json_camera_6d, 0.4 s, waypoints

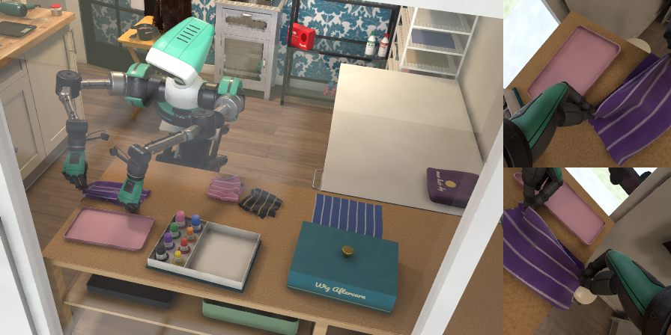R -624 67 1813, -4 74 67, -1 67 -74, 0, tips 17 43 125, 25 49 125, 8 51 126, -10 43 56, -22 42 51. L -430 130 1755, 2 50 86, 45 -78 44, 0, tips 13 -45 125, 25 -48 125, 4 -49 127, -10 -43 56, -22 -42 51. Base. Camera 1993, 7 -80 -59
{"right": {"position": [-0.624, 0.067, 1.813], "rotation": [0.999, 0.039, 0.019, -0.012, 0.669, -0.743], "gripper": 0.000, "thumb": [0.017, 0.043, 0.125], "index": [0.025, 0.049, 0.125], "middle": [0.008, 0.051, 0.126], "ring": [-0.010, 0.043, 0.056], "little": [-0.022, 0.042, 0.051]}, "left": {"position": [-0.430, 0.130, 1.755], "rotation": [-0.892, -0.380, 0.243, 0.451, -0.776, 0.442], "gripper": 0.000, "thumb": [0.013, -0.045, 0.125], "index": [0.025, -0.048, 0.125], "middle": [0.004, -0.049, 0.127], "ring": [-0.010, -0.043, 0.056], "little": [-0.022, -0.042, 0.051]}, "base": [0.000, 0.000, 0.000]}

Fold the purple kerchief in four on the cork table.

{"right": {"position": [-0.624, 0.072, 1.810], "rotation": [0.999, 0.041, 0.021, -0.011, 0.663, -0.749], "gripper": 0.035, "thumb": [0.015, 0.021, 0.124], "index": [0.024, 0.072, 0.126], "middle": [0.006, 0.074, 0.125], "ring": [-0.010, 0.040, 0.066], "little": [-0.021, 0.039, 0.059]}, "left": {"position": [-0.431, 0.133, 1.753], "rotation": [-0.891, -0.365, 0.268, 0.453, -0.708, 0.541], "gripper": 0.015, "thumb": [0.015, -0.031, 0.124], "index": [0.024, -0.062, 0.125], "middle": [0.006, -0.063, 0.125], "ring": [-0.010, -0.041, 0.065], "little": [-0.021, -0.039, 0.059]}, "base": [0.000, 0.000, 0.000]}
